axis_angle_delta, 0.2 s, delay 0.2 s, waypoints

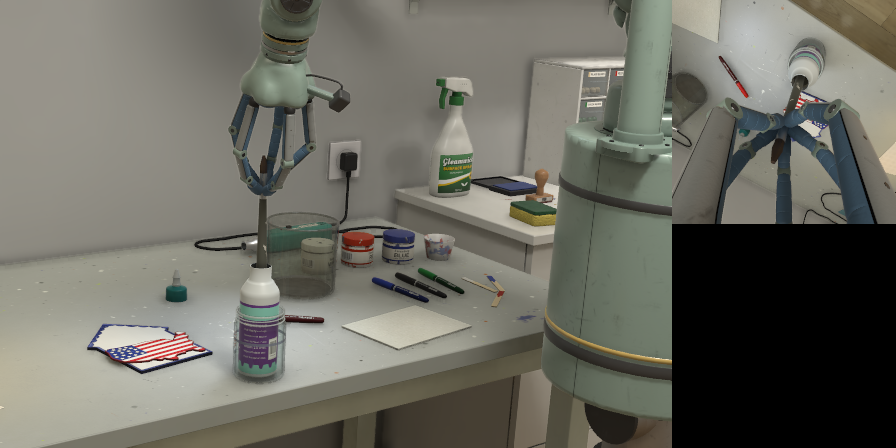R 343 422 279, 31 -8 -95, 39 92 5, 6, tips 0 -8 191, 9 -3 191, 5 7 192, -6 8 191, -9 -3 191. Camera -903 1176 602, 79 -56 -25, -56 -82 5

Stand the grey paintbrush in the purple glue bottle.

position: 0.0 0.0 -3.9; rotation: 0.57 -0.82 0.04 3.3; gripper: 0.0; thumb: 0.0 1.2 -0.5; index: -1.1 0.4 -0.4; middle: -0.9 -1.6 -0.8; ring: 0.7 -0.8 -0.4; little: 1.3 0.3 -0.5
